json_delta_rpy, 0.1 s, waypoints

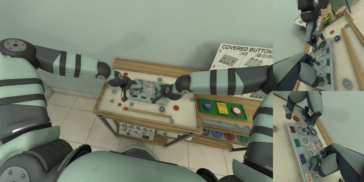R 475 -54 62, 0 0 -100, 93 37 0, 16, tips 12 19 104, 13 58 105, 6 38 53, -8 35 48. L 452 69 78, -1 -2 -100, -61 79 -1, 27, tips 13 -12 105, 12 -66 105, 5 -36 62, -8 -34 55. Base. Head 10 57. Camera 124 13 623, 53 9 -84, 17 -98 0

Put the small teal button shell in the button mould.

{"right": {"position": {"x": 15.1, "y": 66.5, "z": -4.3}, "rotation": {"roll": 0.0, "pitch": -0.2, "yaw": 1.0}, "grip": 0.01, "thumb": {"thumb_x": 0.4, "thumb_y": 11.1, "thumb_z": -2.7}, "index": {"index_x": 0.7, "index_y": -10.2, "index_z": -2.7}, "middle": {"middle_x": 0.0, "middle_y": -0.9, "middle_z": 0.8}, "ring": {"ring_x": 0.0, "ring_y": 0.6, "ring_z": -0.7}}, "left": {"position": {"x": -12.2, "y": 48.7, "z": -1.1}, "rotation": {"roll": 0.5, "pitch": 0.0, "yaw": 1.3}, "grip": 0.34, "thumb": {"thumb_x": 0.1, "thumb_y": 0.7, "thumb_z": 0.0}, "index": {"index_x": 0.0, "index_y": -0.1, "index_z": 0.0}, "middle": {"middle_x": 0.0, "middle_y": -0.1, "middle_z": -0.5}, "ring": {"ring_x": 0.0, "ring_y": 0.0, "ring_z": 0.1}}, "base": {"forward": 0.2, "left": 0.0, "turn_left": 0.0}, "head": {"pan": 0.2, "tilt": -0.6}}
